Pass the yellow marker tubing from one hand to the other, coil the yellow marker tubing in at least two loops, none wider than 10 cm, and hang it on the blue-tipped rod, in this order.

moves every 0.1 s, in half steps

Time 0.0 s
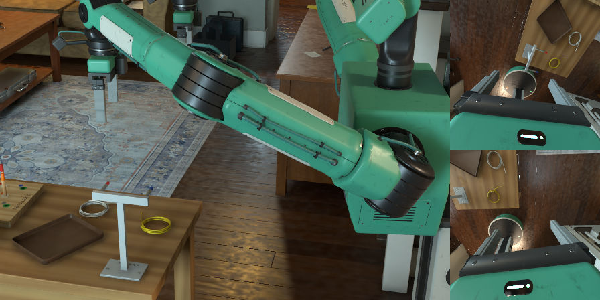C523 R474642744499600500507500600110e564587769 L437639633500600500506500600110e493598560

R503498497 L503498497500500500496
R503500494500500503500 L504506501500502500500
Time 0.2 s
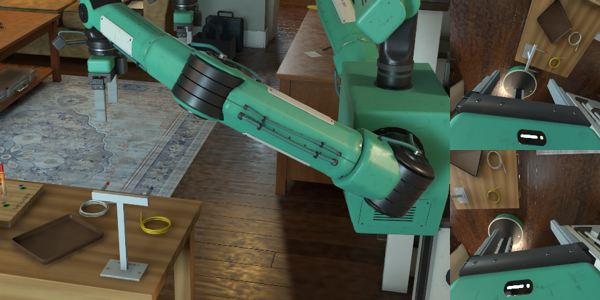C523 R474642744499600500507500600110e564587769 L437639633500600500506500600106e493598560

R503506492497500506492 L508516511500504500492
R506514486494502511500 L514536525500508500500
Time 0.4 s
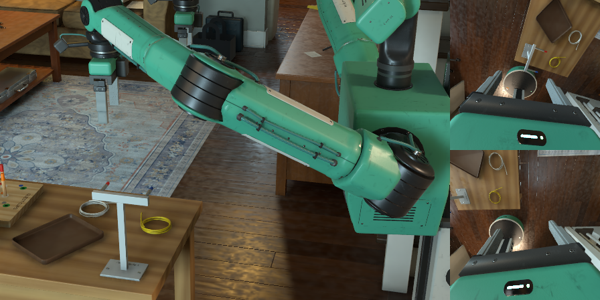C523 R474643743497600498507502600102e565588770 L438641634500600500508500600098e493598560

R507522482492504517493 L518556541501512501489
R508528477492504523500 L523572551501516501500
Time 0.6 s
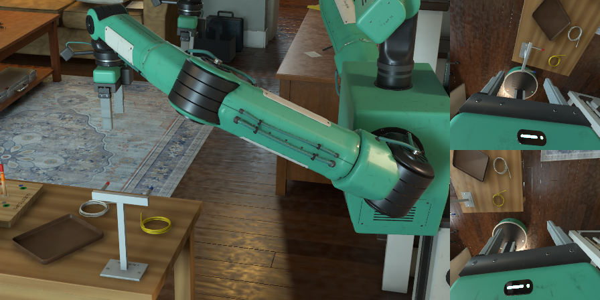C523 R475646741490599495508505600095e568590772 L440648640500600500513500599087e492601562

R508532475489504525493 L524578555501518501489
R508534472489502525500 L526584557500518500500e482536538
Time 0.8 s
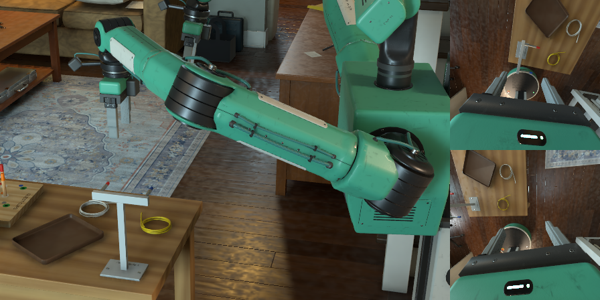C523 R475650738480598492509510599088e572594776 L442657646500600500520500598076e490604564

R508536472489502525494 L524584558500518500490e484536544
R510538470490504527500 L524582558501518501500
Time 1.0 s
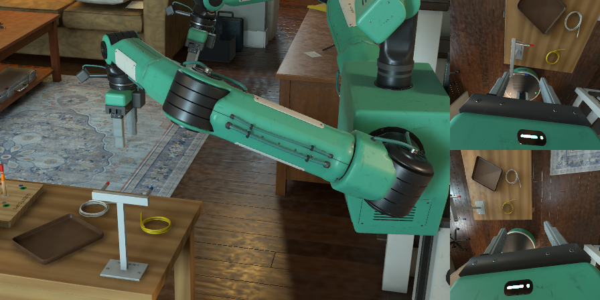C523 R476654736471595488509515599082e576599780 L444666652500600500526500596066e488608569

R510540473487504527493 L527582558501518501489
R510538470487504527500 L527582558501520501500
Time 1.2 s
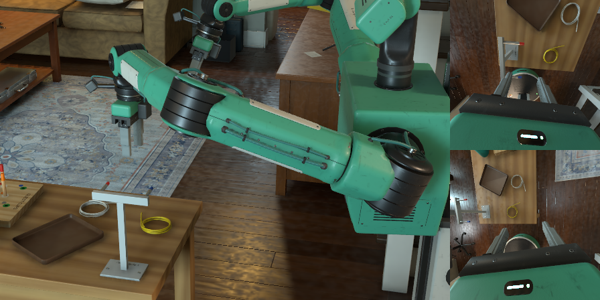C523 R477659733462591485509520598075e580606783 L447675658499600500533500595055e487612573

R510542473489504525493 L526584559501520501490
R508542472489502525500 L524584558501518501500
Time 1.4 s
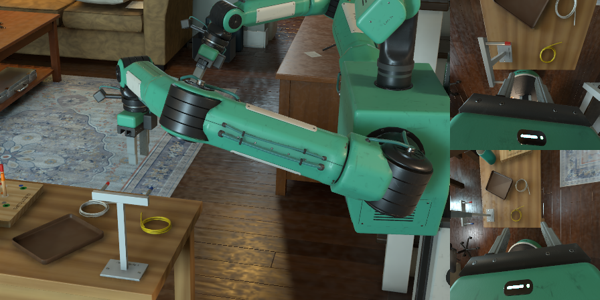C523 R477663730453587482508525597068e583612786 L449684665499600500540500592045e485617578

R510544473487502527495 L524584558501518501492
R511546472487504527500 L526582559501518501500e497550559
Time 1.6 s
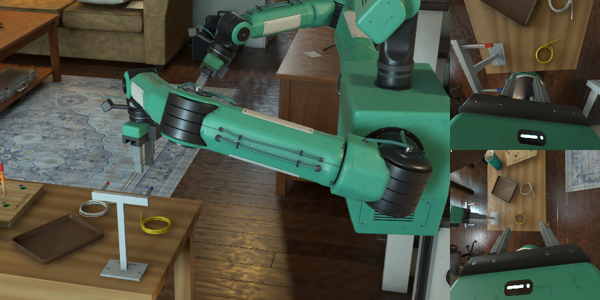C523 R478668728445581478506530595063e586621789 L451693671499600501546500589037e485622583

R511546472489504525497 L526582559501518501496e501548564
R511546472489504525500 L524580558501518501500
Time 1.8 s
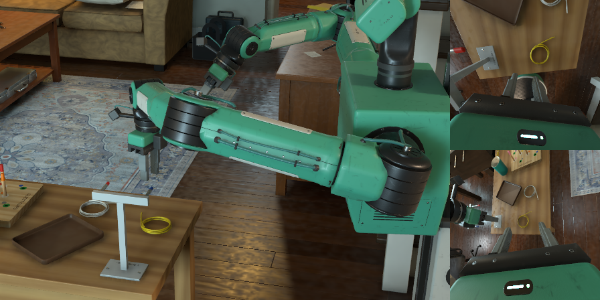C523 R479673725437574476504534594060e589632791 L454702678499600501551500586033e485627590

R511550472489504528500 L526584557501518501500
R510550473489504528500 L526582559501518501500
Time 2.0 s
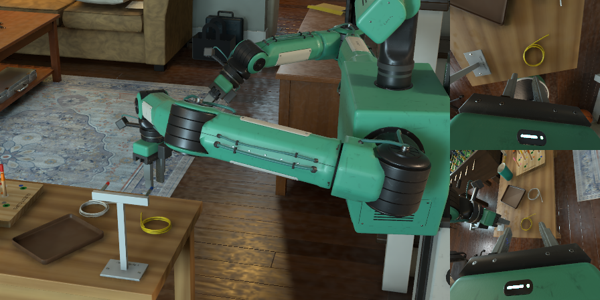C523 R480679722430566474502539592060e592647792 L456711684499600501557500582033e485633596

R510552473489504525500e533636487 L526582559501518501500
R511550475490502524500e537622477 L524578558501518501500
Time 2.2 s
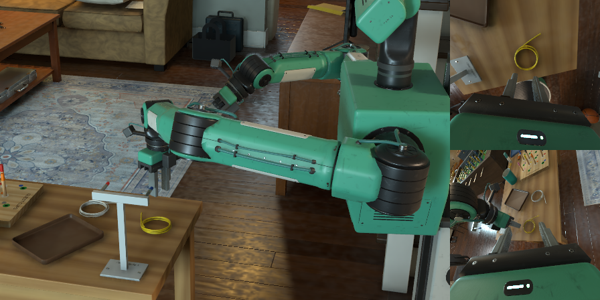C523 R481685720424559472500542591060e595662791 L459720691499600501562500578033e487639603

R511548475490502524500e542616469 L524574552501518501500
R510538479492504520500 L520560542501514501500
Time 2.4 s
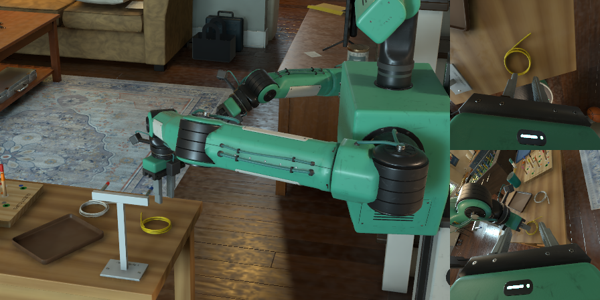C523 R481690718419551471497546589060e599675788 L461728696499600501567500574033e489645609

R508526486494502514500 L514540528501510501500
R506514492 L507522513
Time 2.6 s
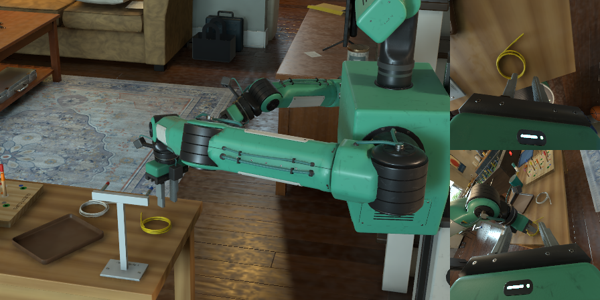C523 R482692717417547471495547588060e603682785 L462732699498600502569500572033e491649613

R503504494499500501500
R501498496 L501498499
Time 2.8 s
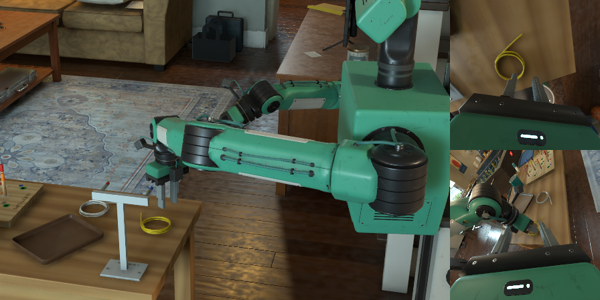C523 R482693716417547471495547588060e603684784 L462732699498600502569500572033e492650614

L501498499
hold
hold
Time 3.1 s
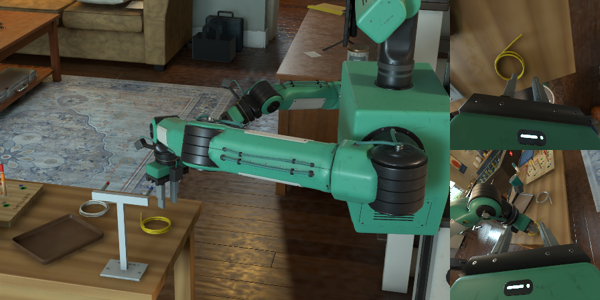C523 R482693716417547471495547588060e603684784 L462732700498600502569500572033e492650614

hold
R503496497 L503496494
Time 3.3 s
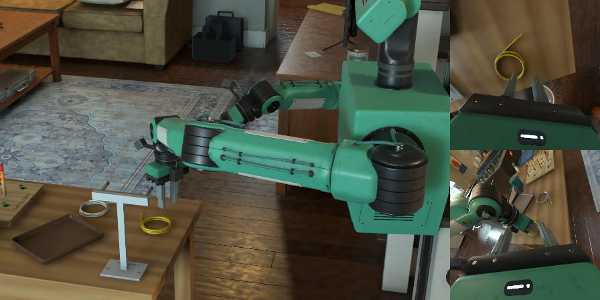C523 R482693716417547471495547588060e603684784 L462732699498600502569500572033e492650614

L503494494
hold
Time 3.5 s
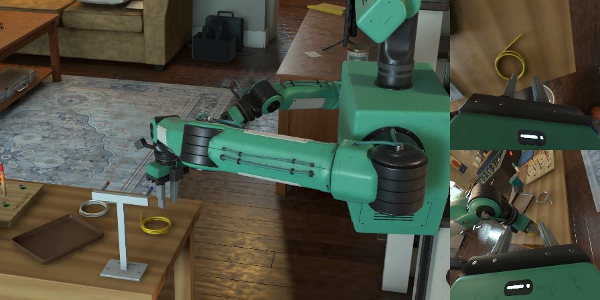C523 R482693716417547471495547588060e603684784 L462732699498600502569500572033e491650613

hold
L501500499
L501508499
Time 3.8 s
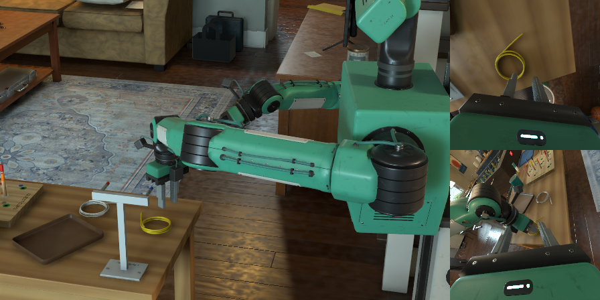C523 R482693716417547471495547588060e603684784 L462732699498600502569500572033e491650613

L500518500
L500530500
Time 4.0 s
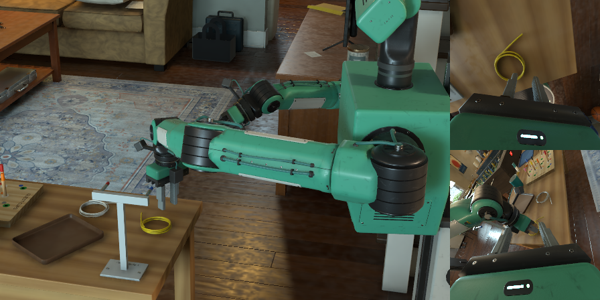C523 R482693716417547471495547588060e603684784 L462734699498600502569500572033e492651614

L499540501
L499540501
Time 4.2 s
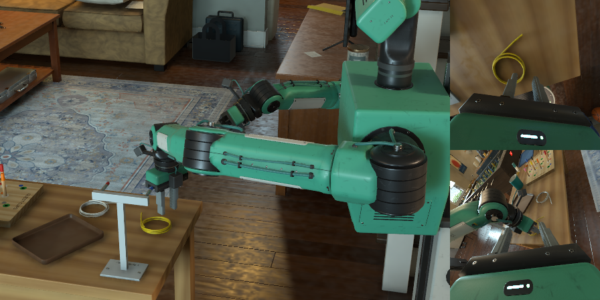C523 R482693716417547471495547588060e603684784 L461738700498600502569500572033e492654615

L500534500
L501526499
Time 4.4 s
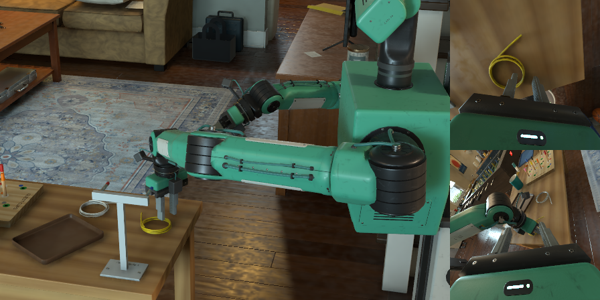C523 R482693716417547471495547588060e603684784 L461742700498600502569500572033e493657616

L503522497
L503514497
